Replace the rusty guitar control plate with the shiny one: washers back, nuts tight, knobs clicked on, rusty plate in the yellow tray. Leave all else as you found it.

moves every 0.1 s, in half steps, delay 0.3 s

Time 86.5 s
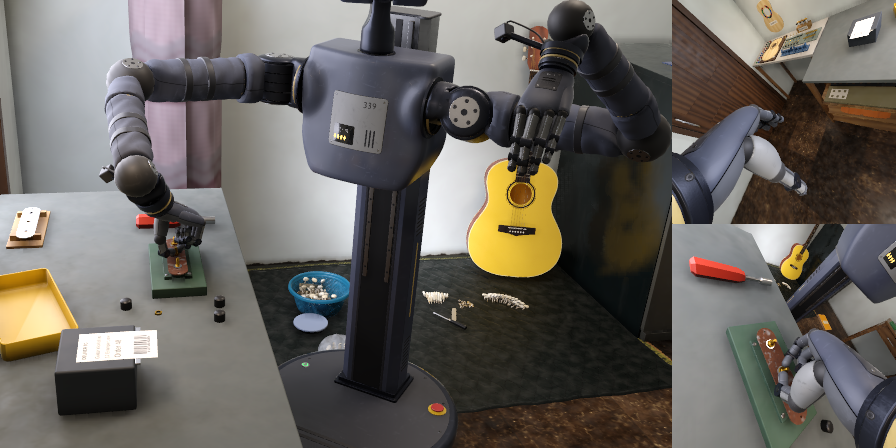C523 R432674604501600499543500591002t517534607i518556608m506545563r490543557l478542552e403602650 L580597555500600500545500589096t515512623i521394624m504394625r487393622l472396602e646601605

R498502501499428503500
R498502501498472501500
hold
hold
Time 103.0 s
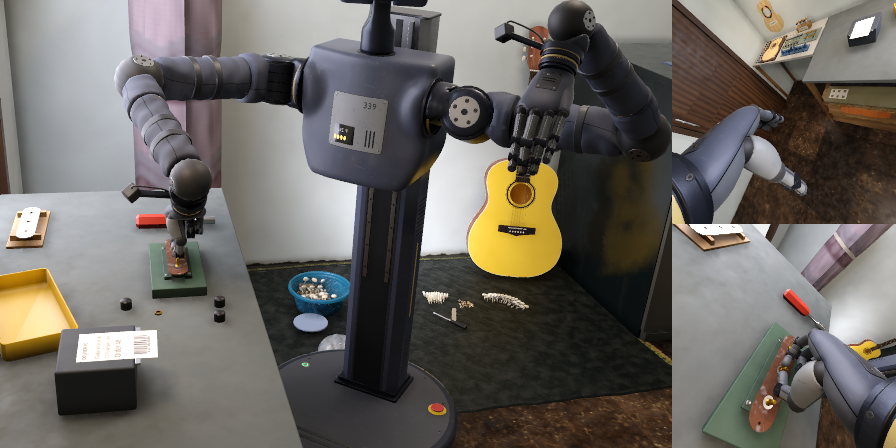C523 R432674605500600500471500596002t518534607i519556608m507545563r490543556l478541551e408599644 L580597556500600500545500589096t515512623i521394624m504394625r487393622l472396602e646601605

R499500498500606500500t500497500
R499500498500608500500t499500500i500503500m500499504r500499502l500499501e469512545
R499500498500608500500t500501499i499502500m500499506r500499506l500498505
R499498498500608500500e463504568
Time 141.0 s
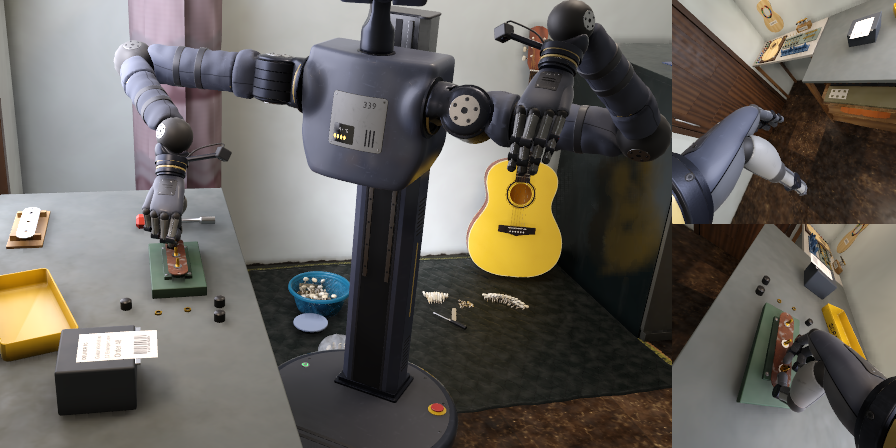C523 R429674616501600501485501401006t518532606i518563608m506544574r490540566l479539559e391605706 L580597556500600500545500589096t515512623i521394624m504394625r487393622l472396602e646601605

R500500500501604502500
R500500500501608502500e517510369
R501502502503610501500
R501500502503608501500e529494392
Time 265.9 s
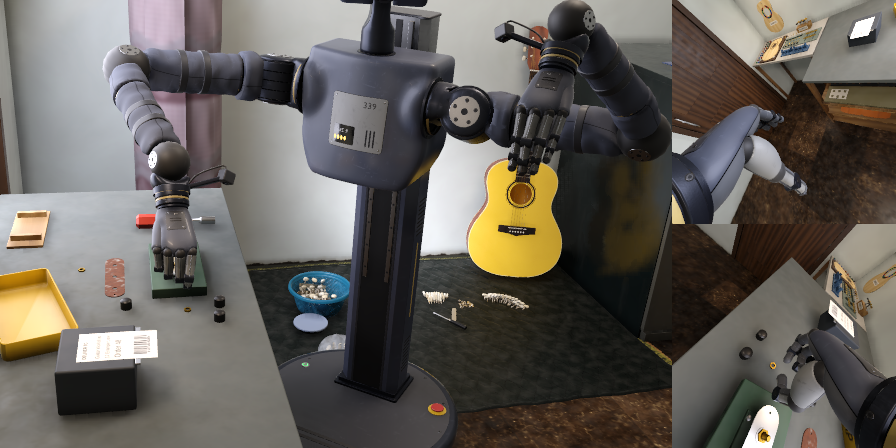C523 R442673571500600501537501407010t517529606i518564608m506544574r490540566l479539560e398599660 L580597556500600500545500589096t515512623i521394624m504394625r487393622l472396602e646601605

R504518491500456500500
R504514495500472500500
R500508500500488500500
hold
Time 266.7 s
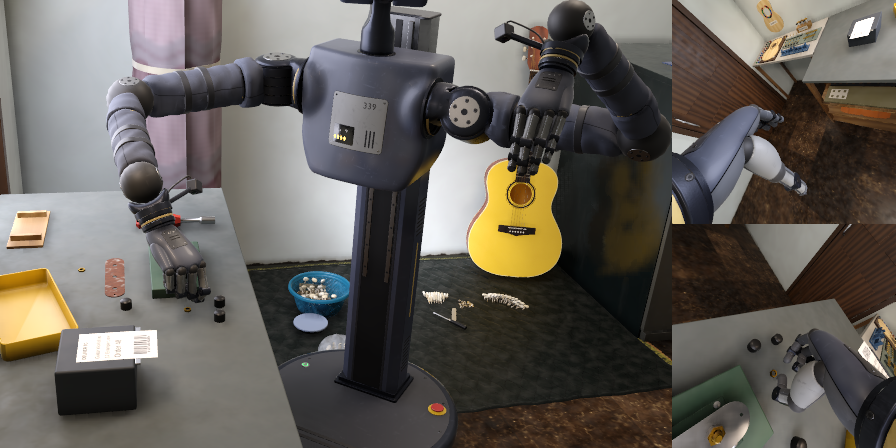C523 R443677567500600500573500431010t517529606i518564608m506544574r490540566l479539560e400613655 L580597556500600500545500589096t515512623i521394624m504394625r487393622l472396602e646601605

R502502503500490500500
R503504505500480500500
R503516501
R502526499500496500500
R498526501
R499522503
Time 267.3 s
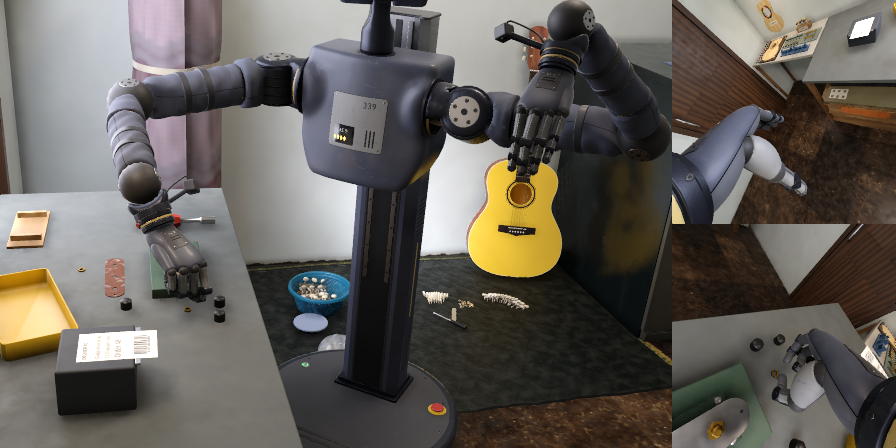C523 R444678568500600500578500438010t517529606i518564608m506544574r490540566l479539560e401615654 L580597556500600500545500589096t515512623i521394624m504394625r487393622l472396602e646601605

R500518500
R500514500
hold
hold
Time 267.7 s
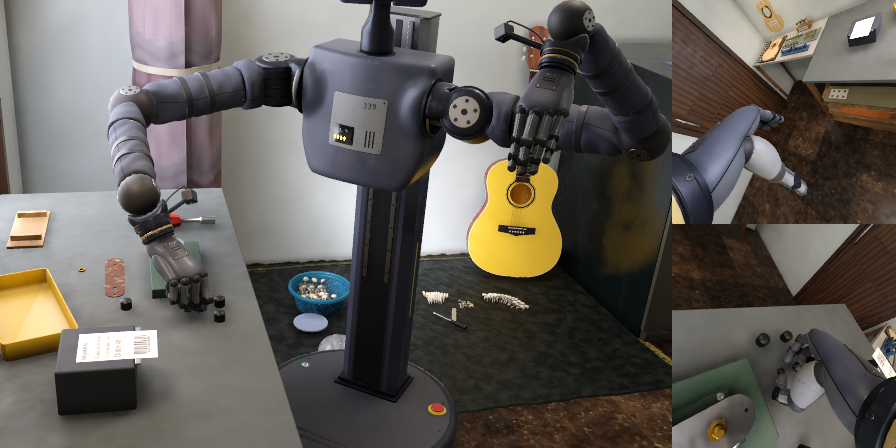C523 R444683568500600500579500438010t517529606i518564608m506544574r490540566l479539560e401617654 L580597556500600500545500589096t515512623i521394624m504394625r487393622l472396602e646601605

Rt500504500i500496500
Rt500505500
Ri500495500
Rt500503500i500496501
Ri500496501
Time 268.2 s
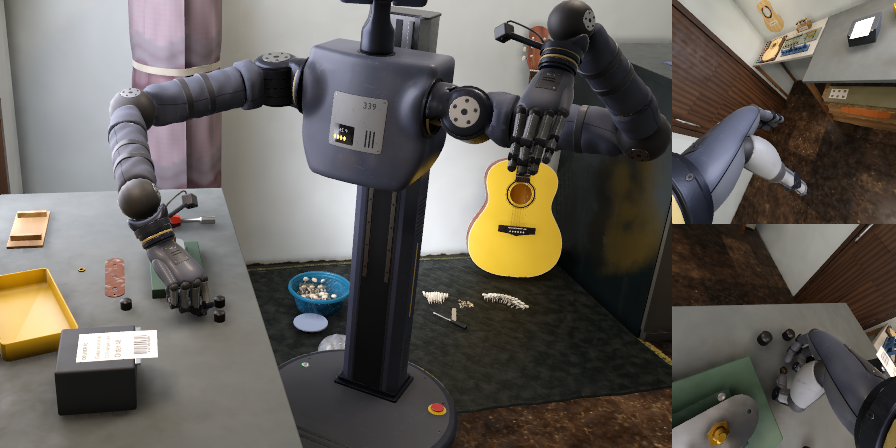C523 R444685568500600500579500438007t517531606i518562607m506544574r490540566l479539560e402618654 L580597556500600500545500589096t515512623i521394624m504394625r487393622l472396602e646601605

Rt500502500i500495500
Rt500502500i501495500
Rt500500499i500498499
Rt501502498i501497498m500500498r500501498l500501498
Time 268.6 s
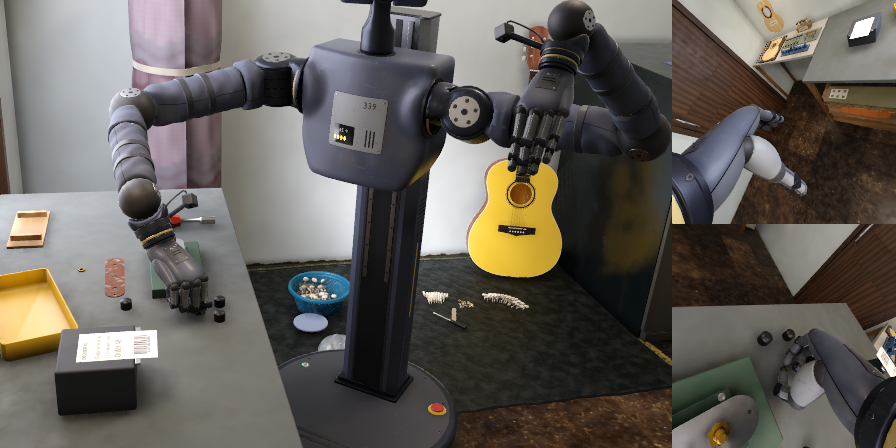C523 R444684568500600500579500438001t517535607i518558608m506543574r490540566l479539560e402618654 L580597556500600500545500589096t515512623i521394624m504394625r487393622l472396602e646601605

Rm500500497r500500497l501500497
Rt501505498i501496498m500500497
R500498500m500500497r500500497l501500497
R500492500i500495498m500500497r500500497
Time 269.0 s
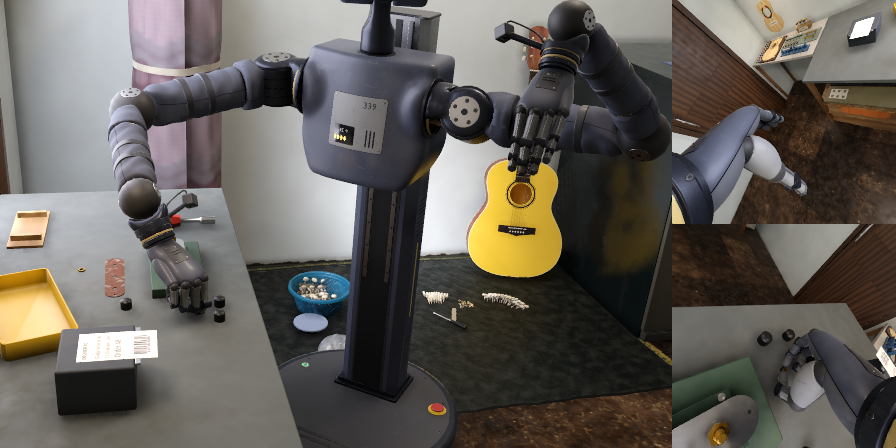C523 R444685568500600500579500438001t517534606i519557608m506543573r490540565l479539559e402618654 L580597556500600500545500589096t515512623i521394624m504394625r487393622l472396602e646601605

R500486500m500500497l500500498
R500480500500496500500m500500497r500500497l500500498
R498466501500472500500e505486490
R498452504500446500500m500500497r500501497l500501498
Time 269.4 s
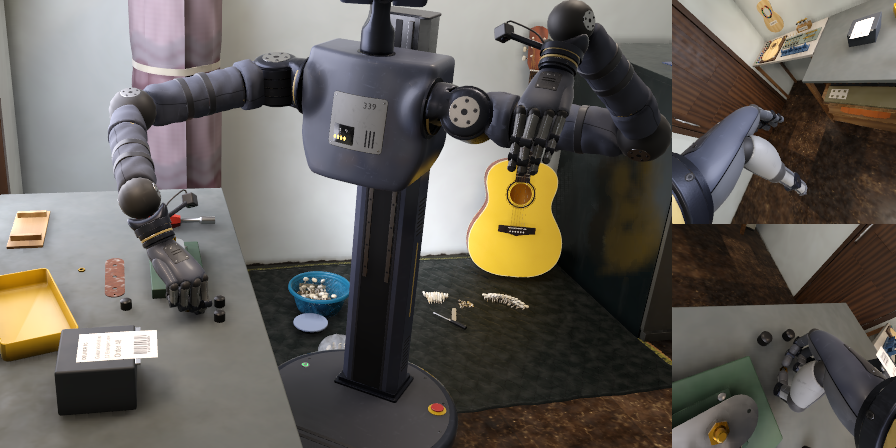C523 R444684568500600500579500438001t518534607i518557608m506544569r490540561l479539555e401617654 L580597555500600500545500589096t515512623i521394624m504394625r487393622l472396602e646601605

R496444512500424500500
R493444523500410500500
R491454534500406500500m500501498r499501499l500501499e531482455
R487466543500406500500e528480461
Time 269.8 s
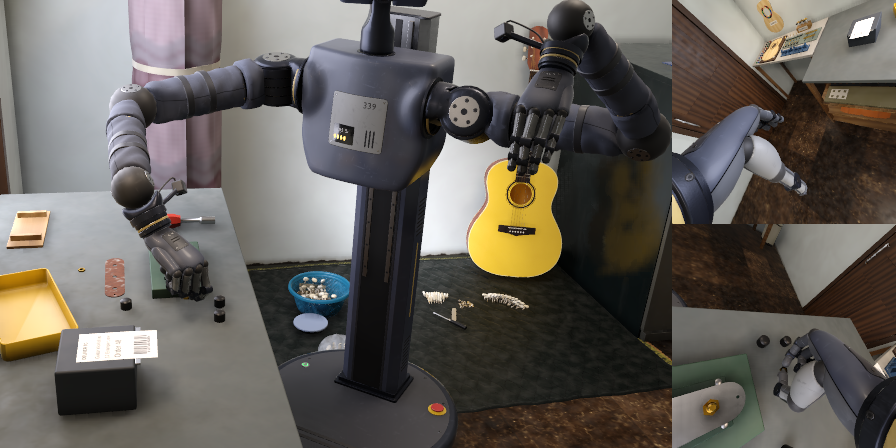C523 R443675569500600500593500463001t518534607i518557608m506544565r491541558l479540553e404615649 L580597556500600500545500589096t515512623i521394624m504394625r487393622l472396602e646601605

R484480550501406502500e523482469
R482492554501404502500m500501499r500501499l500501499e518490477
R483498556503404501500e514492484
R483500556501406502500e505468490
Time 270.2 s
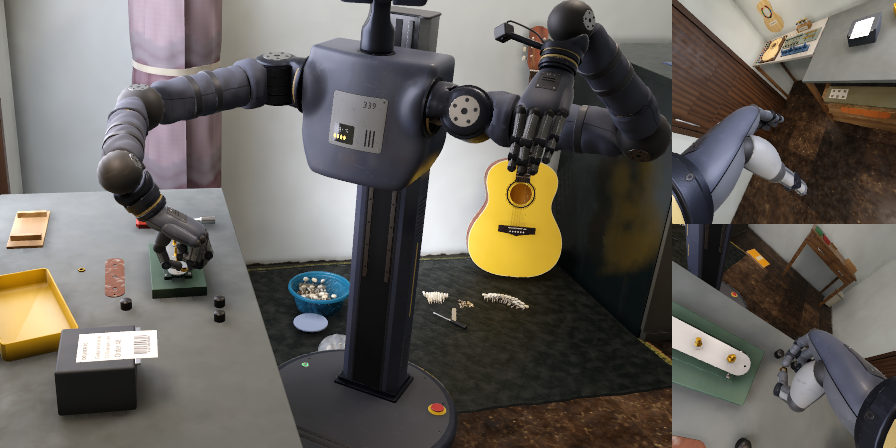C523 R441666577500600499594500533002t518534607i518557608m506545563r490541557l478541552e410612642 L580597555500600500545500589096t515512623i521394624m504394625r487393622l472396602e646601605

R481502557501406502500e500450500
R481502559502406503500e498442504
R480504562501406502500e489452516
R479508560501410502500e486456523
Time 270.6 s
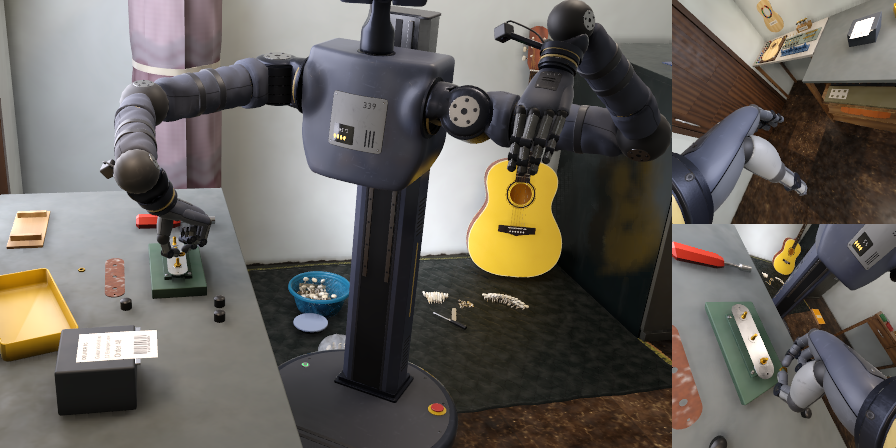C523 R438665587501600499556501583002t518534607i518557608m506545562r490542556l478542551e411608640 L580597555500600500545500589096t515512623i521394624m504394625r487393622l472396602e646601605

R482516547501430502500e490466518
R490518530503454501500e493488511
R497512514503476501500e498498504
R498506504500490500500
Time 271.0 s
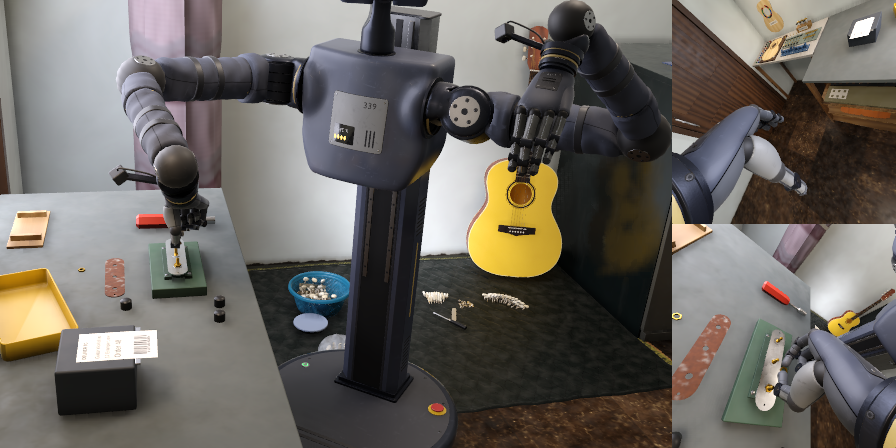C523 R433667602500600499482501598002t518534607i518557608m506545562r490542556l478542551e408596644 L580597556500600500545500589096t515512623i521394624m504394625r487393622l472396602e646601605

hold
hold
hold
hold
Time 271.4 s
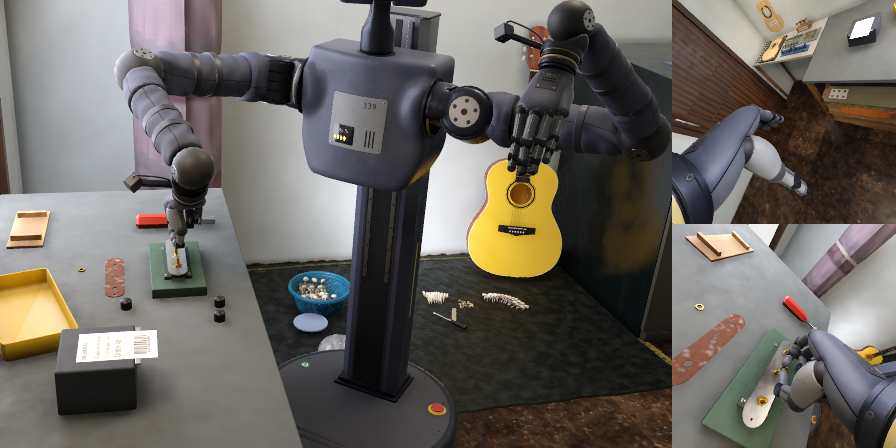C523 R432669604500600500465500594002t518534607i518557608m506545562r490542556l478542551e408595645 L580597555500600500545500589096t515512623i521394624m504394625r487393622l472396602e646601605

hold
R500504500
R498506501
R498508501
R500510500
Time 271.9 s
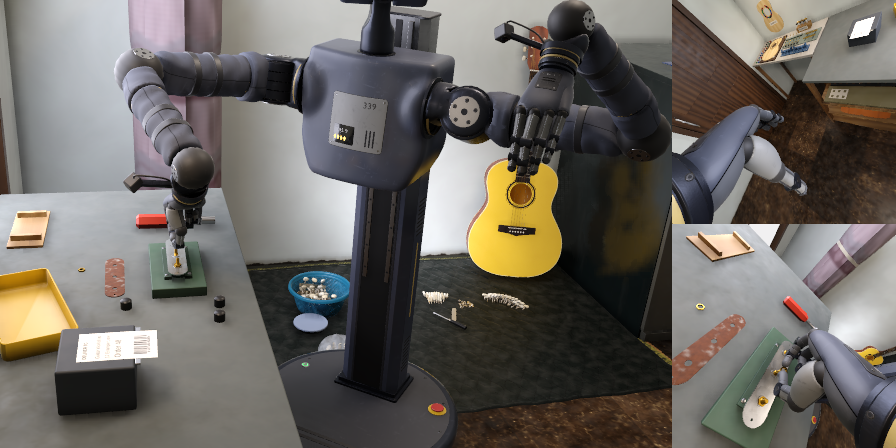C523 R432669604500600500466500594002t518534607i518557608m506545562r490542556l478542551e408596645 L580597556500600500545500589096t515512623i521394624m504394625r487393622l472396602e646601605

hold
R501502502
hold
hold
